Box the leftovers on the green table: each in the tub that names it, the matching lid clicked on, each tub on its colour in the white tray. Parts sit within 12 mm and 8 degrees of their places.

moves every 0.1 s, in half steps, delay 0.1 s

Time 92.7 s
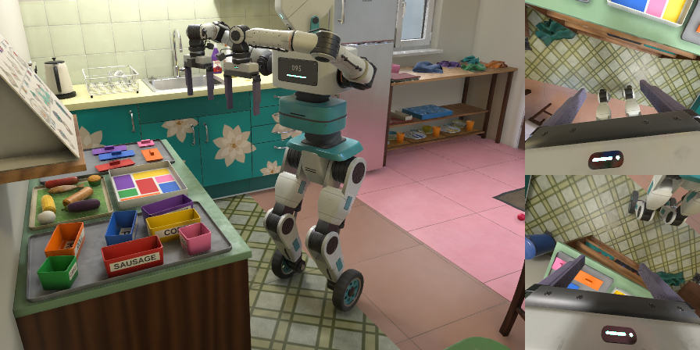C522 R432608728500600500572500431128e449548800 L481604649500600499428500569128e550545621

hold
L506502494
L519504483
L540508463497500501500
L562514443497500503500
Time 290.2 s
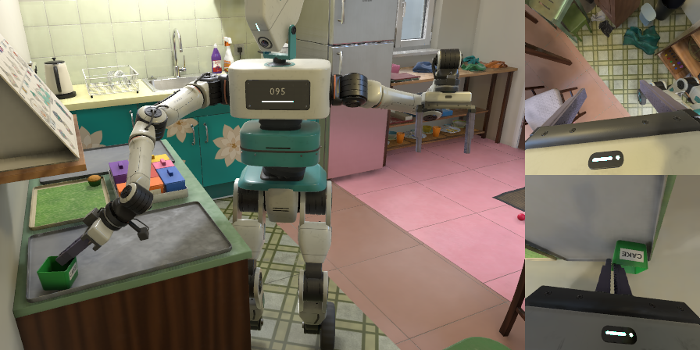C522 R370656490421561499502500400007e418589562 L632616562497597474401500513128e646600636

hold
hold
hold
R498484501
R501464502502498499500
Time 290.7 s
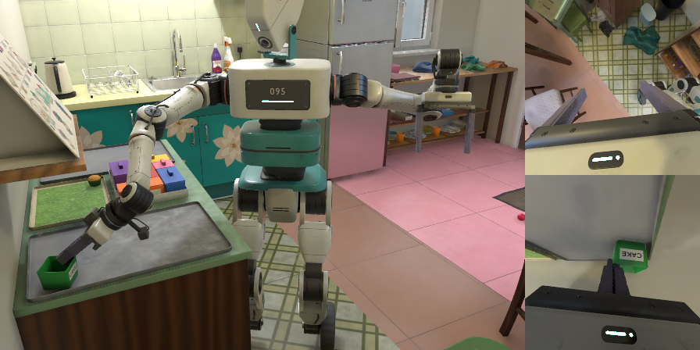C522 R370656490421561498502500400002e418589562 L632616563497596474401500513128e646600636

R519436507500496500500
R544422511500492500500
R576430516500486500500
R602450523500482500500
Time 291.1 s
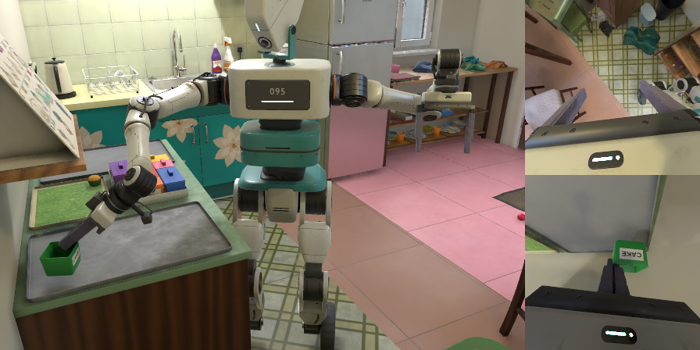C522 R374644491421562495506500400002e412580564 L632616562497597474401500513128e646600636

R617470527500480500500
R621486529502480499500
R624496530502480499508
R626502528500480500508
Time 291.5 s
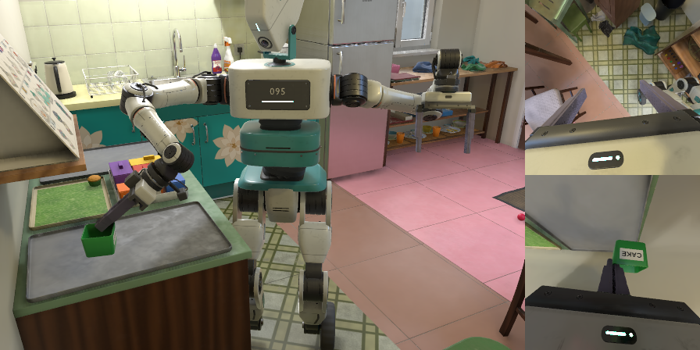C522 R398636497423562483521499402002e409572567 L632616562497597474401500513128e646600636

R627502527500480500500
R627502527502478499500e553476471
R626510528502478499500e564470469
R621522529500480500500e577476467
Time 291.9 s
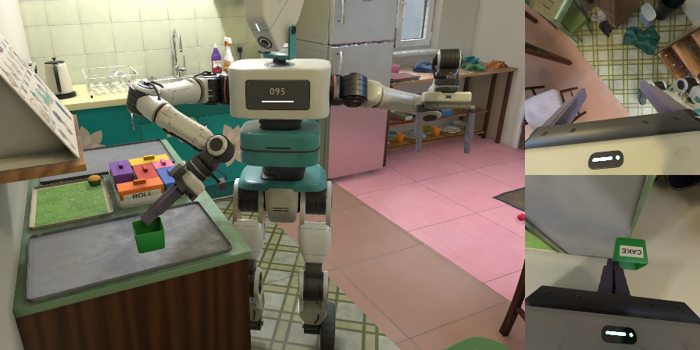C522 R425636503427561471537500407003e416570562 L632616562497597474401500513128e646600636

R616540528500482500500
R606552528502482499500
R583550523502488499500e560526478
R558540518500494500500e558506485
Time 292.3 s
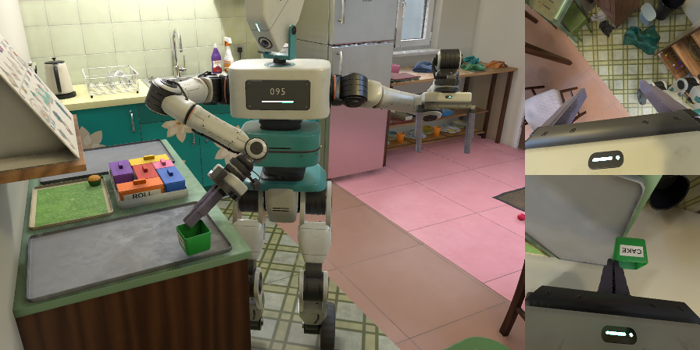C522 R450644509431561461550500413002e432570556 L632616562497597474401500512128e646600636

R533522509e532498493
Re509496499
hold
hold
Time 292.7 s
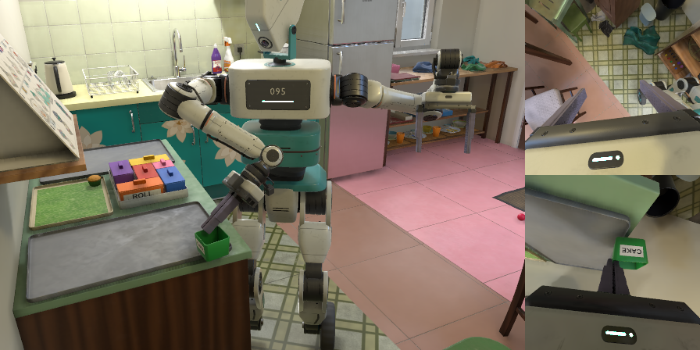C522 R459649511433561459552500415002e440571554 L632616562497597474401500513128e646600636

hold
hold
B500500496
B500500486
B500500472
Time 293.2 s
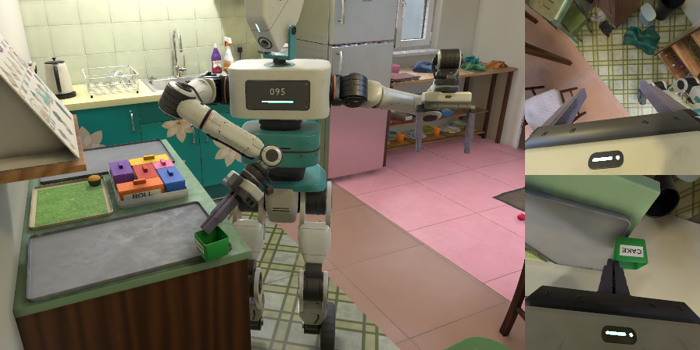C522 R458649512432561459552500414002e440570554 L632616562497596474401500513128e646600635

R498500501 L499500498 B500500458
L498500497 B500500446
R498500501 B500500437
R497500500 B500500431
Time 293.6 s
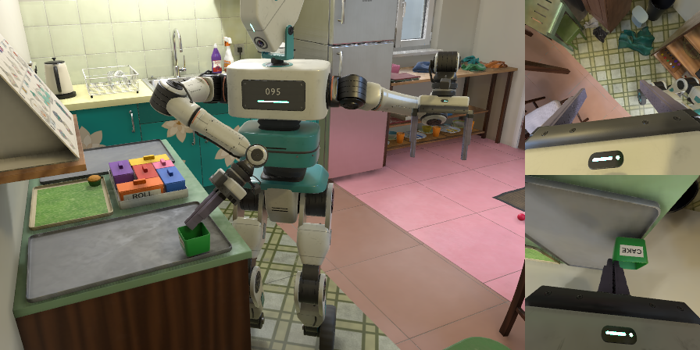C522 R444649519428561467541500409002e431570564 L623616548494596474403500525128e645600620

B500500428
B500500429
B500500432
R502500501 B500500439
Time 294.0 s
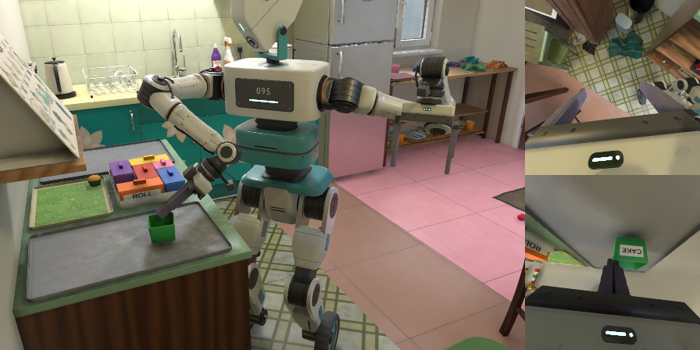C522 R420649537423561483521500402002e417570583 L602616527489597477411500545128e639600592

B500500449
B500500461
B500500474
R501500498 L502500501 B500500489
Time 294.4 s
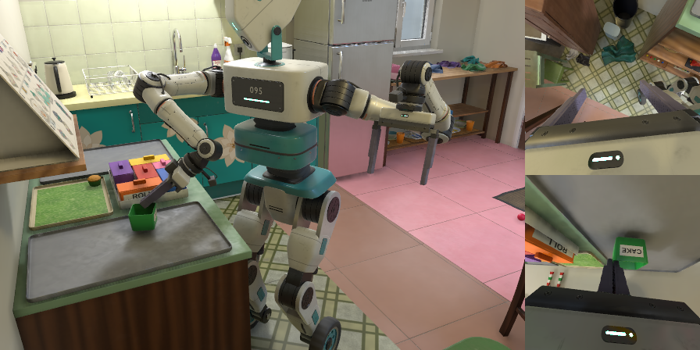C522 R406649554421561496505500400002e410570600 L583616515485597479419500558128e630600573

R502500496 L504500502
hold
hold
hold
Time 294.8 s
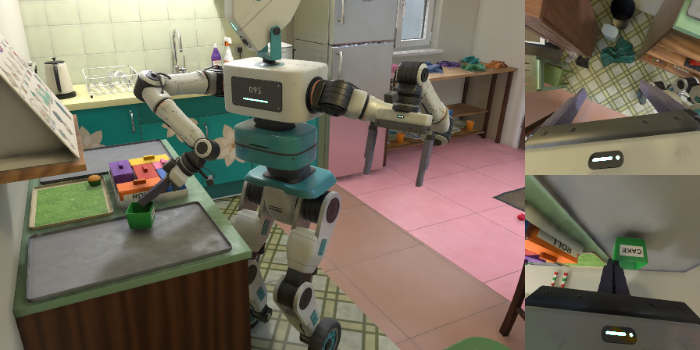C522 R405649556421561498503500400002e410571601 L581616514485597479420500560128e629600571

R498514504
R497526505
R496528503
R499524502
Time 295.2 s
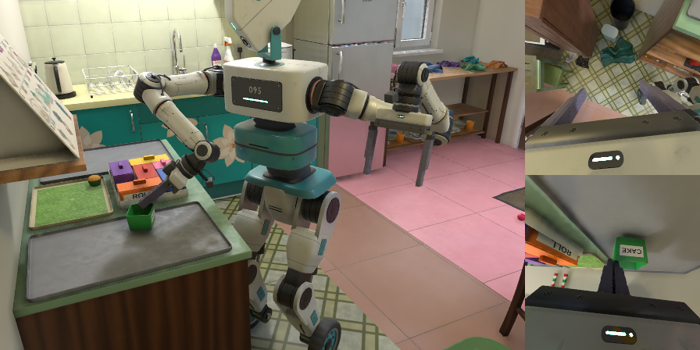C522 R404652556421561498503500400002e410572601 L581616514484596479420500560128e629600571

R502518501
R502514501
R502516501502500496500
hold
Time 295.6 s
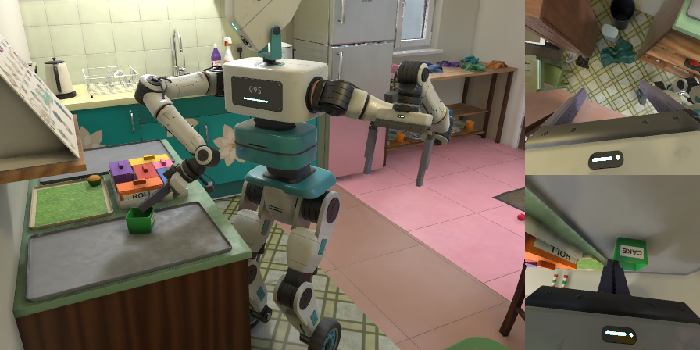C522 R404655556420560497503499400003e411574601 L582616514484596479420500560128e629600571

hold
hold
R502514501502500496516
hold
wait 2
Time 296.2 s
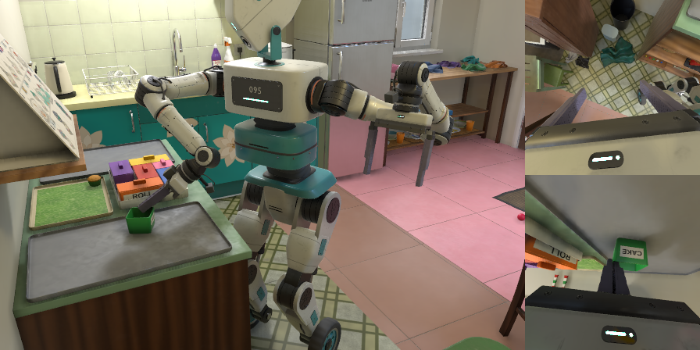C522 R404655556420560498502499400003e411574601 L582616514484596479420500560128e629600571

R498500499
hold
R500488500
R500472500
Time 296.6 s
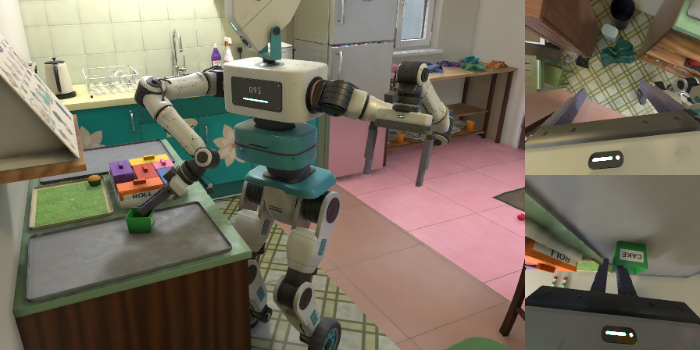C522 R404657557421561498502500400019e411575601 L581616514484597479420500560128e629600571

R490458511500500496500
R471448532498502486500
R449458558497504479500
R432478576495506473500
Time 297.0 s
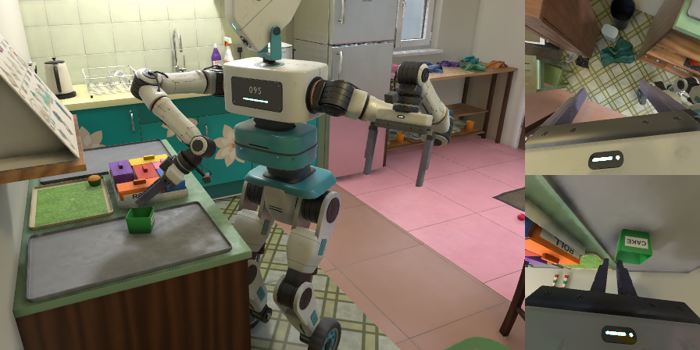C522 R402648560424565498502499400019e405568607 L581616514484597479420500560128e629600571

R424494587494508471540
R423500594494508471500
R426502597497508470500
R425502597498508468500
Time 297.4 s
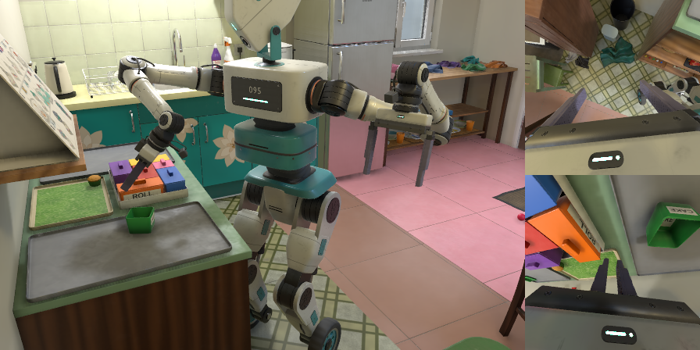C522 R386645578440580498497495400019e388563637 L581616514484596479420500560128e629600571

R426502595497510470500
R426502595497510470500
R426504595497510470500
R426506595497510470500
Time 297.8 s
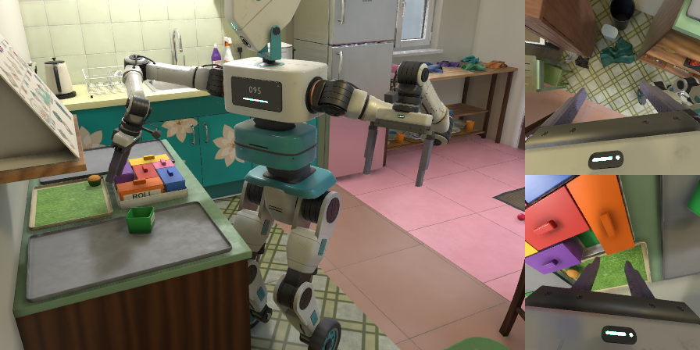C522 R370646599460592499489494401059e384567672 L581616514484596479420500560128e629600571

R425504594500510469500
R424502592500510469500
R426500586502508470500
R430500579503508472500
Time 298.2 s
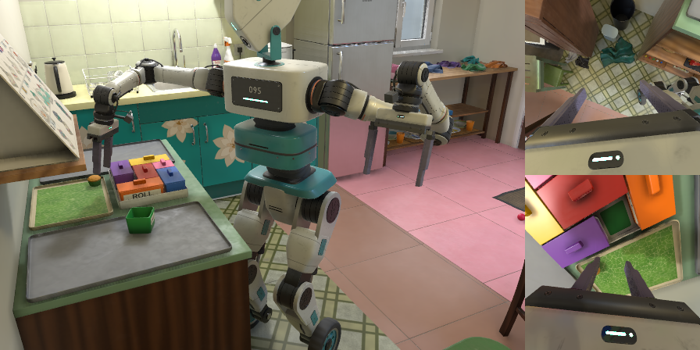C522 R354646619484599499480496402059e388574691 L581616514484596479420500560128e629600571

R443498561501506480500e498496495
R462500541501504489500e498494495
R479498521e501492498
R492500507e497500496
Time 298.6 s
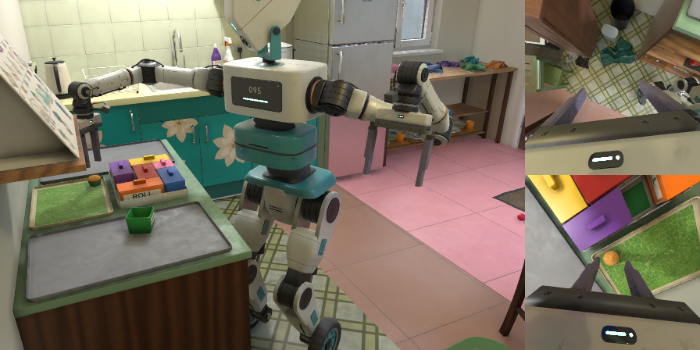C522 R341646633501600499475499403059e389574691 L581616514484596479420500560128e629600571

hold
hold
hold
hold
